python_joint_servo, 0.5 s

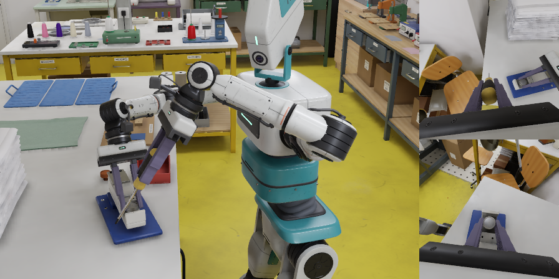R joints 90 -11 -70 43 -82 79 -43, 532 195 75, -6 54 -84, 99 11 0, 32. L joints 149 64 -119 101 -80 83 34, 512 360 243, 55 0 -84, 0 -100 0, 29. Torso joints 396. Base. Camera 646 1449 791, -23 -89 -39, -97 26 -1
right.servo_j([1.569, -0.191, -1.221, 0.750, -1.438, 1.382, -0.758])
right.gripper.move(0.032)
left.servo_j([2.606, 1.111, -2.074, 1.770, -1.394, 1.448, 0.600])
left.gripper.move(0.029)
torso.move(0.396)
base.move(0.000, 0.000, 0.000)

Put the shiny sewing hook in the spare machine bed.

right.servo_j([1.552, -0.184, -1.227, 0.761, -1.443, 1.367, -0.761])
right.gripper.move(0.048)
left.gripper.move(0.010)
base.move(0.000, 0.000, 0.001)
